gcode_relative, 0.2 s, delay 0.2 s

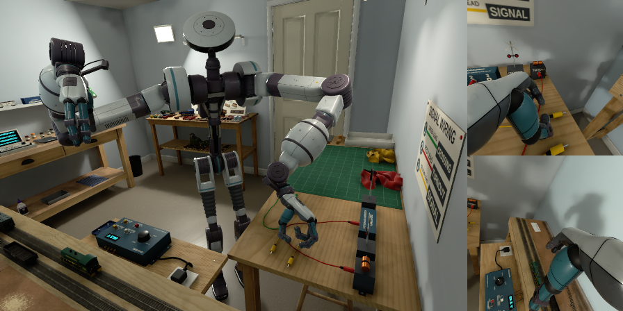R 504 -514 454, 0 0 -100, 100 0 0, 119, tips 21 -14 152, 30 130 154, 6 130 155. L 751 37 39, 35 -44 -83, -76 -65 2, 12, tips 24 -35 133, 26 -81 136, 9 -54 93. Base. Camera 1325 -326 616, -89 28 -35, 32 94 -8

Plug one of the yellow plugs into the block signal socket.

T2 G91 G1 X11.0 Y-11.1 Z-9.2 A0.0 B0.0 C0.5 S12.7
